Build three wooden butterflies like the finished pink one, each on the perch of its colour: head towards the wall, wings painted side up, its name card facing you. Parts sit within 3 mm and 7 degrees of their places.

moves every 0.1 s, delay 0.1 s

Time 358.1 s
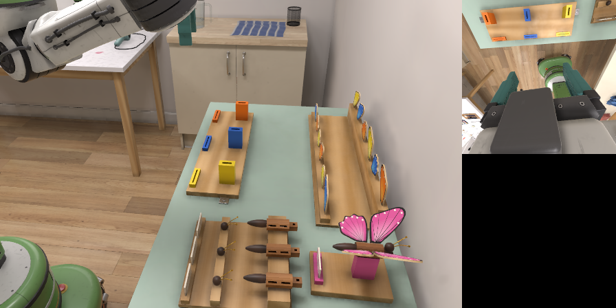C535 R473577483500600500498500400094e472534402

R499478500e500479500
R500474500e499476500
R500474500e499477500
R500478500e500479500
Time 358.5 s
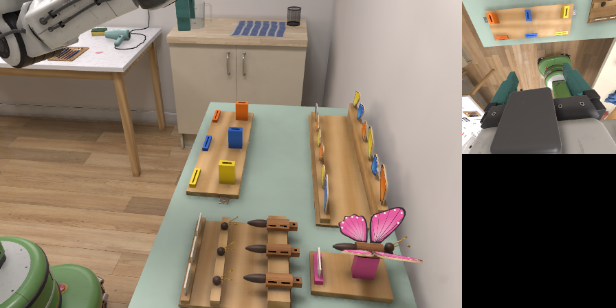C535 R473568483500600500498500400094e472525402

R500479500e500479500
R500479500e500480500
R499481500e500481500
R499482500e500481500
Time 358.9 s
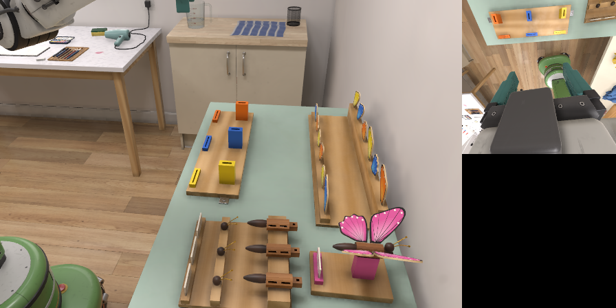C535 R473558483500600500498500400094e472516402

R500481500e500481500
R500481500e500481500
R500481500e500481500
R500481500e500481500
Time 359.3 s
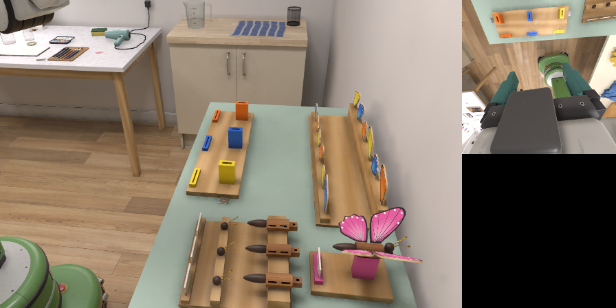C535 R473550483500600500498500400094e472508402

R500481500e500482500
R499482500e500483500
R499484500e501483500
R500482500e501481499
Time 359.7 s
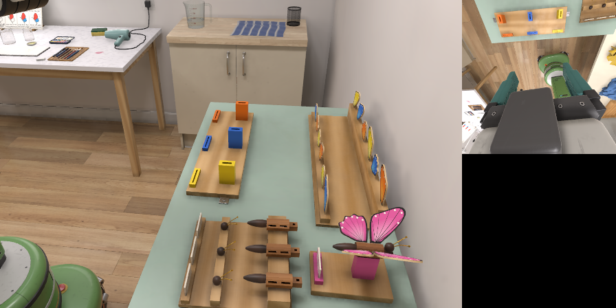C535 R473542483500600500498500400094e472500402

R500482500e501480499
R500486500e501484499
R500493500e500491499
Re500498500
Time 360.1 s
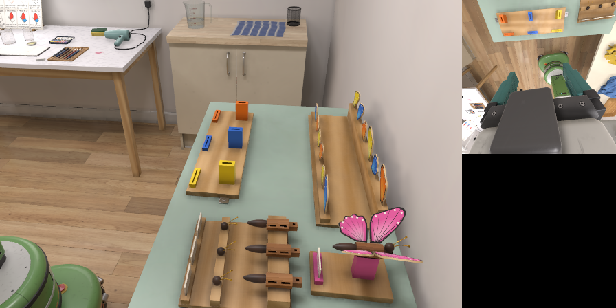C535 R473535483500600500498500400094e472492402

hold
hold
hold
hold
R498500500501501501500
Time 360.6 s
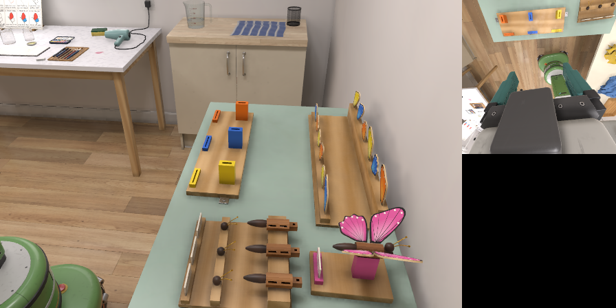C535 R473535483500600500498500400094e472491402

R495502501502502504500e499502497
R491505502503503506500e499503495
R487507504505505509500e498505493
R484508505506507512500e497506489
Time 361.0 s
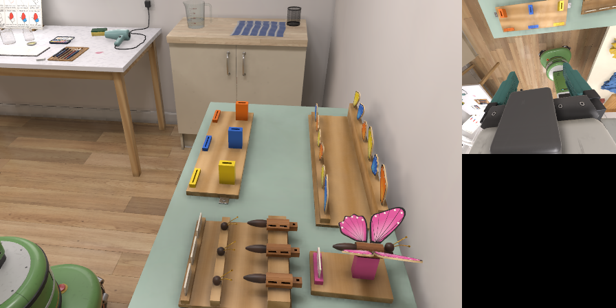C535 R470536484494600504494503400094e472492401

R481508506507509514500e497509488
R478507509509511517500e496511486
R477505511510514520500e495513484
R477502513510517523500e494514482
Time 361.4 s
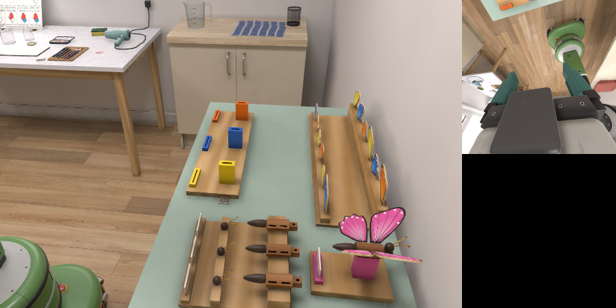C535 R462540488473594518477512403094e471496396

R478498515510519526500e493515481
R481493517511523528500e491518479
R487488518511527531500e488519477
R496485519510530534500e487521477
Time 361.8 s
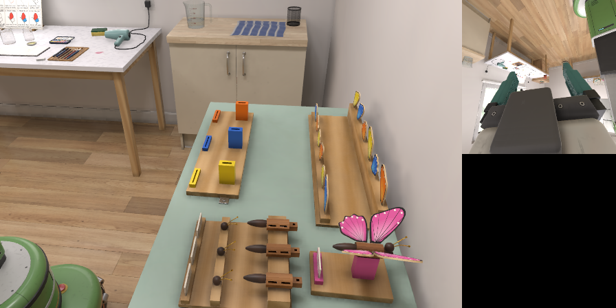C535 R453538495449574545444511418094e467502388

R507483519508532536500e486522476
R519484517507535539500e483522475
R531488513505537542500e481523475
R543496507503539544500e479526475
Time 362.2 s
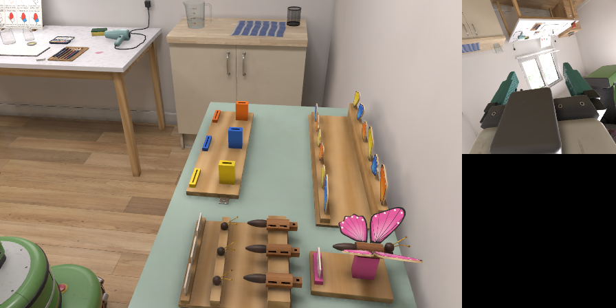C535 R458531502449537578414477455094e461510379

R552507500501540546500e477524477
R558521491499541548500e474524476
R559538481497540551500e473526477
R554555472495539553500e472527479
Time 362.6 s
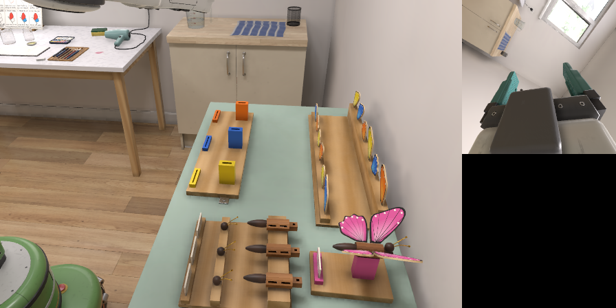C535 R481537500488512598439421502094e452520369

R542571465493538554500e470525481
R525584460492536555500e469525482
R507590457490533554500
R498587455488529547500
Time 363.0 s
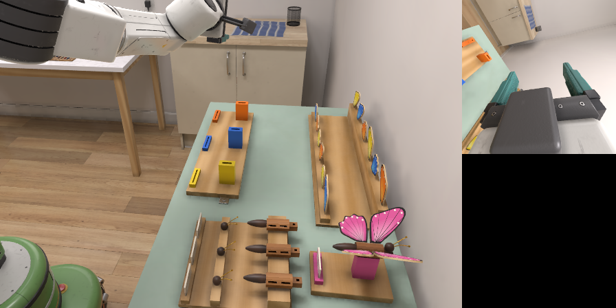C535 R496569485526528592524405522094e439531361

R501573451484526536500e478509491
R508558446480522525500e484501493
R509546442478520519500e488497495
R506539440479519517500e490495496
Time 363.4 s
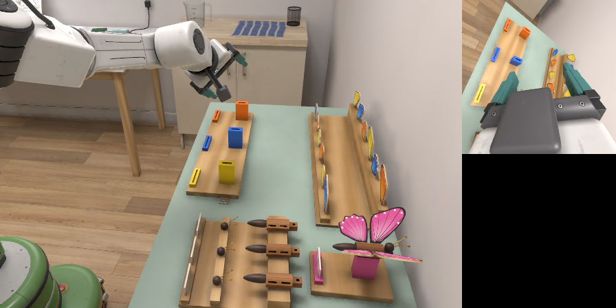C535 R497599463535563569573436522094e429537357

R501533441480517516500e490497496
R496528442481516516500e491495496
R491523445482515515500e492496497
R487519448484514514500e492495497
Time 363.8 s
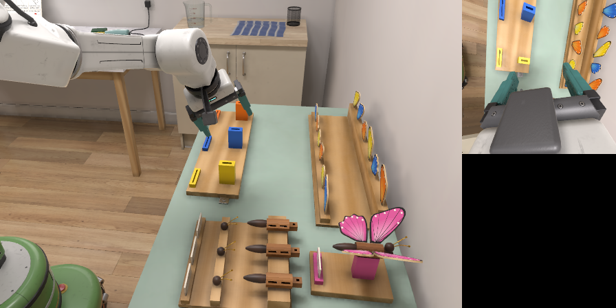C535 R496613438529587539591462515094e424535355

R485514453485512514500e493496497
R484510458487511513500e496497499
R484507463488510511500e494498498
R484505467489509510500e494499498
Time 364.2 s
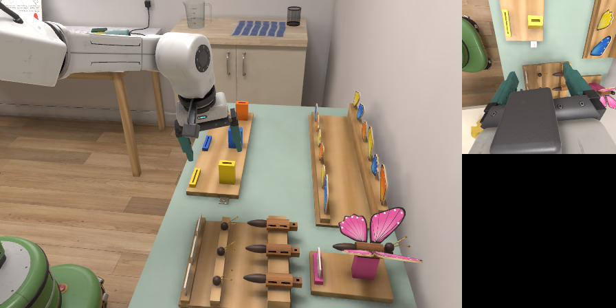C535 R489620418515597517599484503094e420534354

R485503472491507509500e496499499
R487502478493505508500e498496499
R489501482494504506500e498497499
R491500487495504504500e497499499
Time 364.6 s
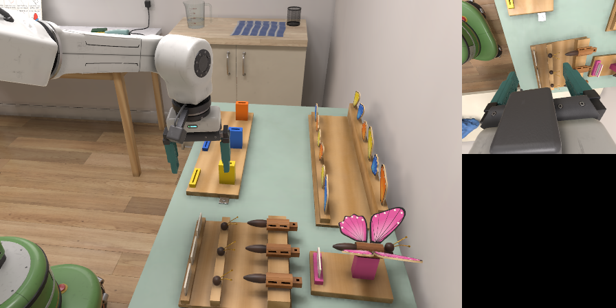C535 R482621407504600504600497494094e418533353

R494499492497503503500e499501500
R498499497e500500500
R500500499
hold
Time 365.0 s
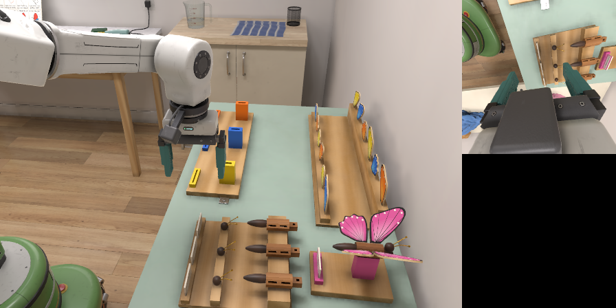C535 R480621404500600500600500491094e417533353

hold
hold
R500506500500500500460
R500514501500500500460
R499526501500500500460
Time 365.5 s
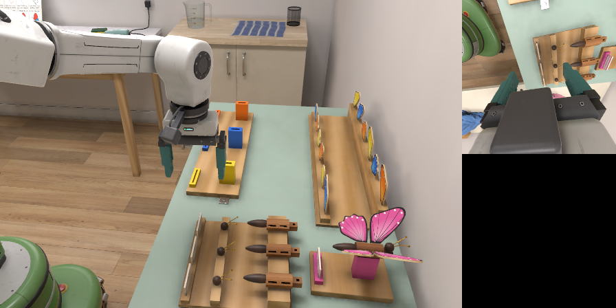C535 R480622404500600500600500491094e417534353

R499535500
R499540501500500500460
R500541501500499500460
R500536501500499500460
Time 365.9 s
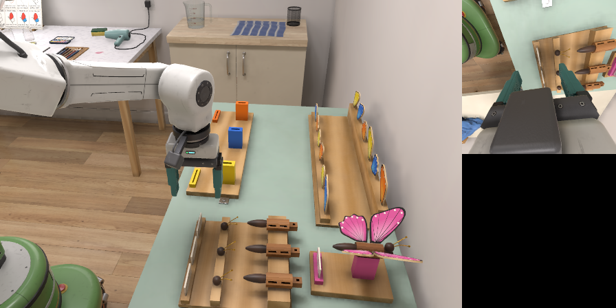C535 R480636404500600500600500491074e418544355

R500529500500500499460
R499520500500500499464
R499512500
R500506500
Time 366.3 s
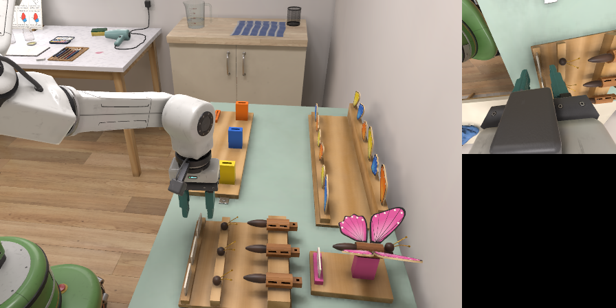C535 R480649404500600500600500492038e418553357

hold
hold
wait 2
R500503500
R500508500
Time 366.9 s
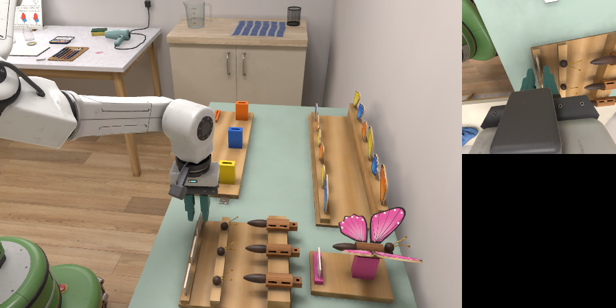C535 R480651404500600500600500492020e418554358

R500512500
R500514499500501500500
R500512500
R500508500
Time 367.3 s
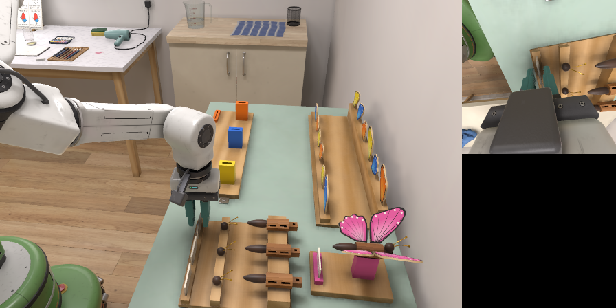C535 R480656404500600500600500491020e418557359

R500504500
hold
hold
R499500500500500500480
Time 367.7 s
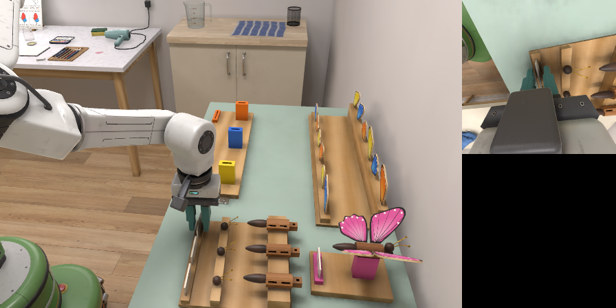C535 R480658404500600500600500491020e419559359

hold
hold
hold
hold
